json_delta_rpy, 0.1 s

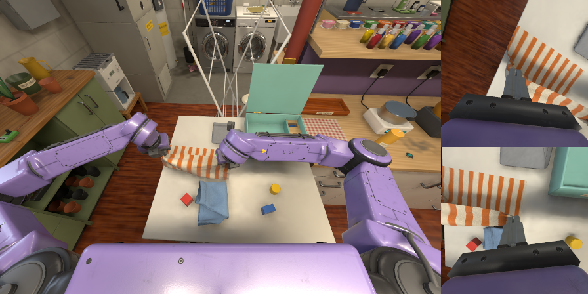R 415 -26 150, 36 9 -93, 23 -97 0, 2. L 449 234 152, 28 7 -96, 22 -97 -1, 2. Base. Head 0 55. Camera 122 0 652, 57 0 -82, 0 -100 0

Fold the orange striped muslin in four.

{"right": {"position": {"x": 7.7, "y": 0.1, "z": -2.3}, "rotation": {"roll": 0.0, "pitch": 0.2, "yaw": 0.8}, "grip": 0.01}, "left": {"position": {"x": 9.5, "y": -0.1, "z": -2.7}, "rotation": {"roll": -0.2, "pitch": 0.5, "yaw": -1.3}, "grip": 0.01}}
